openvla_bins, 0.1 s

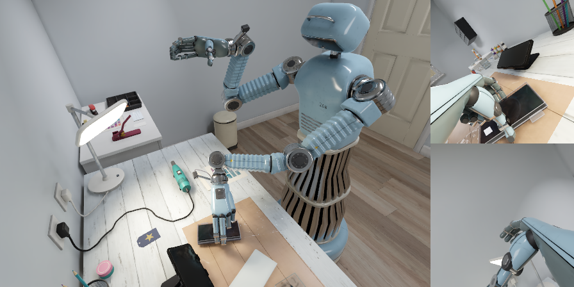R -81 -297 773, -24 80 -55, -96 -29 -2, 108, tips 16 23 126, 25 155 127, 7 155 127, -11 156 122, -28 156 103. L 15 308 814, 6 85 52, -7 -52 85, 74, tips 16 -43 128, 26 -133 128, 7 -134 127, -10 -63 65, -21 -61 57. Camera 1502, -9 -81 -57

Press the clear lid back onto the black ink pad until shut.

128 128 128 128 128 128 255 128 128 128 128 128 128 128 128 128 128 128 128 128 128 128 128 129 128 128 128 128 168 128 128 128 129 129 128 128 128 128 128 128 128 128 128 128
